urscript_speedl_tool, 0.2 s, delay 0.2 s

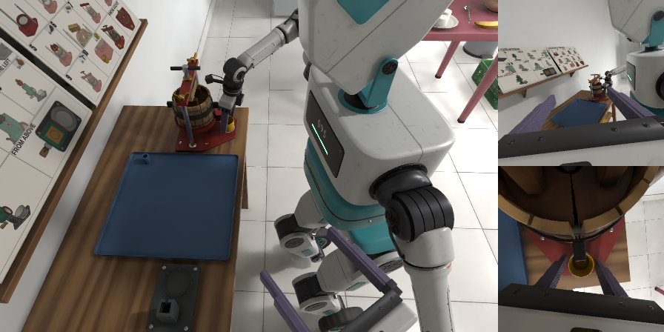R -109 884 939, -18 98 6, 31 0 95, 70. L 74 502 217, -55 7 83, 84 3 55, 128. Base. Camera 918, -2 78 63, 100 2 0

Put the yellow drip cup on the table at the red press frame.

speedl(in_tool([-0.058, 0.019, -0.107, 0.00, 0.00, 0.00]), a=5) # right
rq_move(116) # right
speedl(in_tool([0.000, 0.000, 0.000, 0.00, 0.00, 0.00]), a=5) # left
rq_move(0) # left
set_base([0.000, 0.000, 0.00])
